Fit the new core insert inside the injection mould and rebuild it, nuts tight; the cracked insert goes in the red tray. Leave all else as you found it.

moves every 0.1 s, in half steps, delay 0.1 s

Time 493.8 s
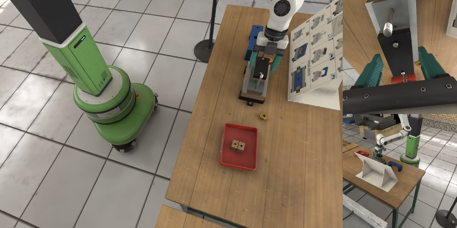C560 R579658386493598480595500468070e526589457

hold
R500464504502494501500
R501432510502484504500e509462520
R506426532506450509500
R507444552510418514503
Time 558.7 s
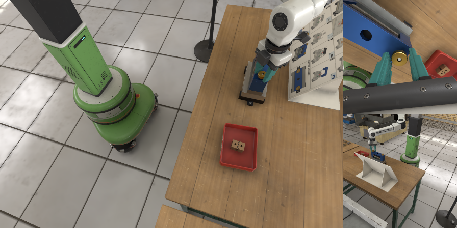C560 R574648370500600500562500422036e540570443

R499500502500376500500
R500500500500376500500
R498500499500376500500e497512501
R500498500500376500500
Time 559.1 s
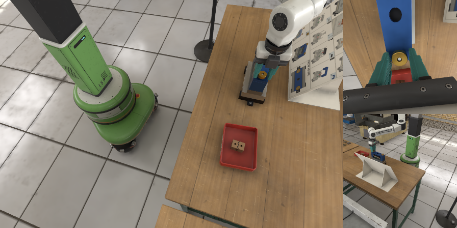C560 R574648370500600500600500499036e539572443

R500498500500376500500e497510501
R500500500500376500500
R498500499500376500500e496514500
R498500499500376500500
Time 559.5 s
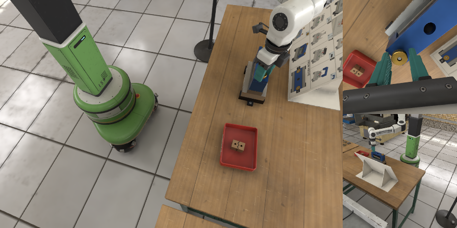C560 R574648370500600500564500577036e538575443

R500498500500376500500e494514501
R499500502500376500500
R500498500500376500500e494516501
R500500500500376500500
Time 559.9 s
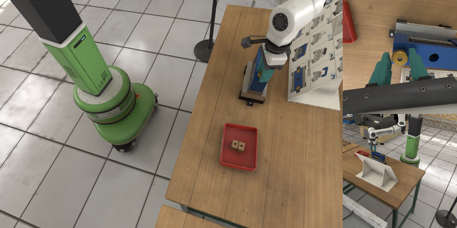C560 R574648370500600500480500598036e537579443

R500500500500376500500e493518500
R500500500498376499500
R500498500498376499500
R500498500500376500500e492522497
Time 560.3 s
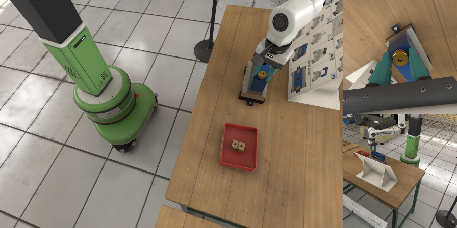C560 R574648370500600500411500546036e535584443

R497500501500384500464
R500500500500426500500
R500500500500470500500
R500498500
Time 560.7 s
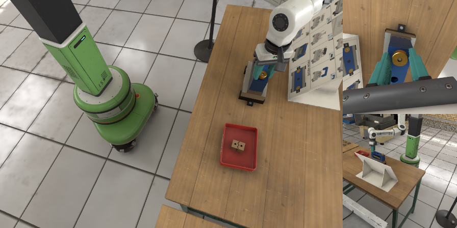C560 R574648370500600500400500492032e534587442

hold
hold
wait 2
R500500500500550500500e505484503
R500500500500600500500
